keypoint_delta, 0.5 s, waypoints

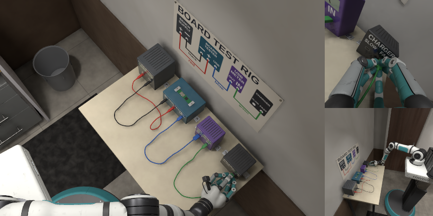R 256 1327 253, 66 31 69, 64 26 -73, 9, tips 0 -15 147, 11 -4 145, 8 11 147, -5 8 145, -9 -3 145. Base. Camera 1369, -1 92 39, 100 1 0

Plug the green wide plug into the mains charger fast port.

R512502510491496510509504490t500527481i468510473m478470470r519474473l531509473 B500500500
